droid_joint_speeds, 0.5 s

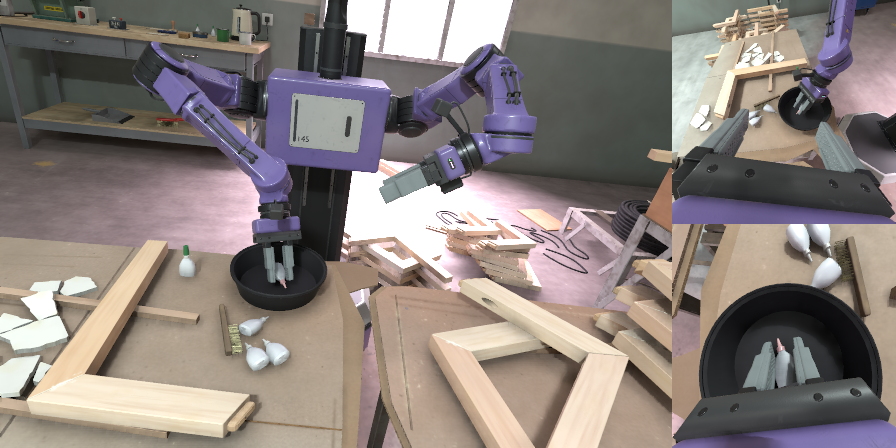R joints 114 30 49 112 52 49 62, 537 -76 38, 48 18 -86, 34 -94 0, 28. L joints 132 22 27 67 48 -86 92, 602 109 285, -5 -82 -57, -95 22 -24, 94. Torso joints 509. Camera 1249 -31 545, -88 7 -46, 2 99 11

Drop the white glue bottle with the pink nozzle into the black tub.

[-0.03, -0.01, -0.01, 0.00, -0.04, -0.01, 0.03, 0.41, 0.00, 0.00, 0.00, 0.00, 0.00, 0.00, 0.00, 0.00, 0.000]
